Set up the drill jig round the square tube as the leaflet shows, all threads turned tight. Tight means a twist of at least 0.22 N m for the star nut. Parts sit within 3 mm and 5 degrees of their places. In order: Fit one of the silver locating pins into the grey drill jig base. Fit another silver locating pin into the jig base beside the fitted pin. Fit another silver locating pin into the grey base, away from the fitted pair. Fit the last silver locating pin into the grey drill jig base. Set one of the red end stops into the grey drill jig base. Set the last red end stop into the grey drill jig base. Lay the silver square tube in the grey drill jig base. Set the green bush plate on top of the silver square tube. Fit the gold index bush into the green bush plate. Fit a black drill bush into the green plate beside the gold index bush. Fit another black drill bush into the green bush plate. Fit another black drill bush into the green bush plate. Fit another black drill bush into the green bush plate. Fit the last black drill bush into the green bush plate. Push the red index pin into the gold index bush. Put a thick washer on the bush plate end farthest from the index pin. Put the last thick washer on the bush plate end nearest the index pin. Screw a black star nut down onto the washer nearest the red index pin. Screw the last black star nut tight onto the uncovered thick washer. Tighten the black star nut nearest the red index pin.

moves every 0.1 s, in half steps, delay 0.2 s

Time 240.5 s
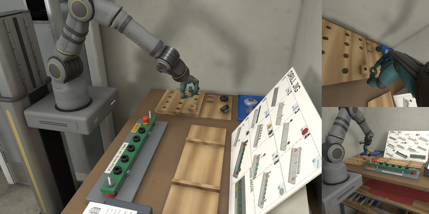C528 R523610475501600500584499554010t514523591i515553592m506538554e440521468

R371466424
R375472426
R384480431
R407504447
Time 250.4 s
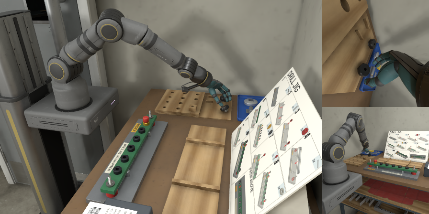C528 R561619480549577459565500576046t513510605i520569605m505569605e458538468

R501528498
R501524498
R501520498
R498512499
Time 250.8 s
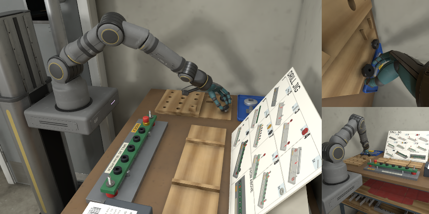C528 R561623480549577460564499577046t513510605i520569605m505569605e459540465

hold
hold
hold
hold
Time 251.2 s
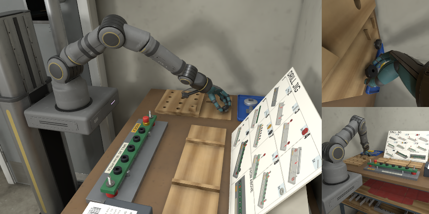C528 R561625480549577460564499577046t513510605i520569605m505569605e460542464

Rt500505500i500495500m500495500
hold
Ri500495500m500495500
Rt500504500i500495500m500495500
Rt500504500i500495500m500495500
Rt500504500i500495500m500495500
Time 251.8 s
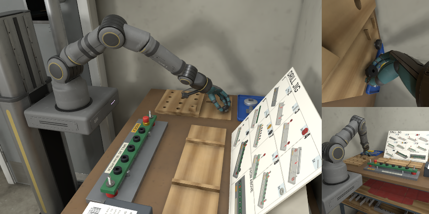C528 R561625480549577460564499577037t513514605i520564605m505564605e460542464

Rt500499500i500499500m500495500
Rt500504499i500498499m500498499
Rt501512498i499495499m500496498
Rt501518496i499493498m500494497
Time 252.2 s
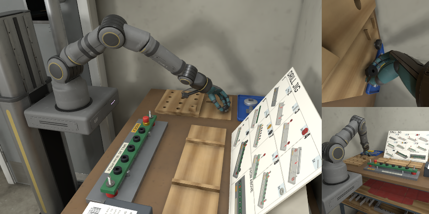C528 R561625480549577460564499577032t513515605i520560606m505559606e460542464

R501490498t501517496i499492498
R501472498t501517496i499491498m500492498
R498452499502500501500
R496436499502498504500
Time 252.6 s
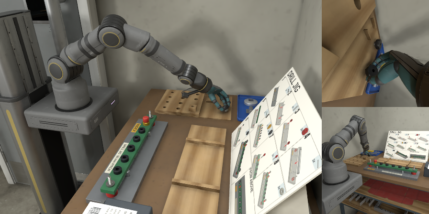C528 R561624480549577460564499577029t513518604i520560605m505559605e460542464

R477426490507498508500
R451422482510494513500e447436509
R419426467515492520500
R393436459519490525500
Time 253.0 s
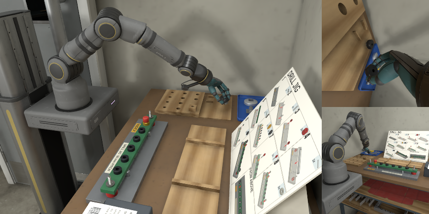C528 R560615479548579462563499577029t513518604i520560605m505559605e457536467

R376448453520490526500
R366460450520490529500
R363468448520490529500
R362472449520490529500
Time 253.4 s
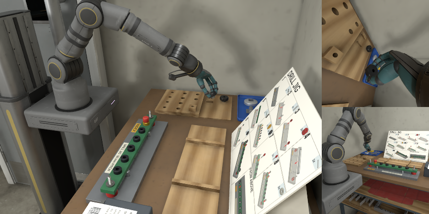C528 R543605474539587472560499580029t513518604i520560605m505559605e445526465

R362474449519488530500
R362474449519488530500
R360476448519488530500
R360476448518490532500
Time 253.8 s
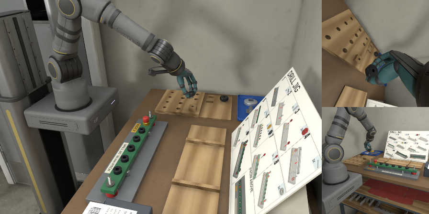C528 R522601466527595483555499584029t513518604i520560605m505559605e432518465

R364482449516490531500
R369488450516490531500
R390504459515490527500
R420526470513492523500
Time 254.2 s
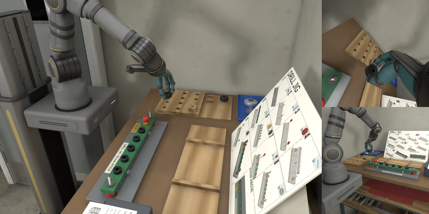C528 R500598459512599493550500587029t513518604i520560605m505559605e423514468

R451540482508494516500
R476542491
R491530495
R497518498
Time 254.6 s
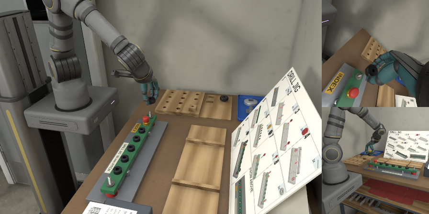C528 R487601454501600499547500589029t513518604i520560605m505559605e421514467

hold
hold
hold
hold
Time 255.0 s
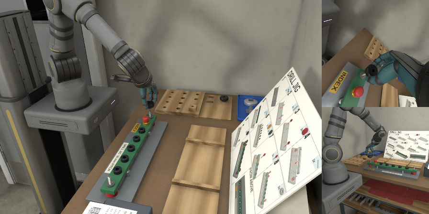C528 R486604454500600500546500589029t513518604i520560605m505559605e422515465

R501502498
R501506498
R501512498
R500520497
R500528497
R500532500
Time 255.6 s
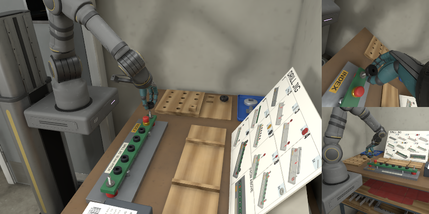C528 R486605454500600500546500589029t513518604i520560605m505559605e422515464

R500530500
R501524498500504500500
R501514498500530500500
R501508498500558500500
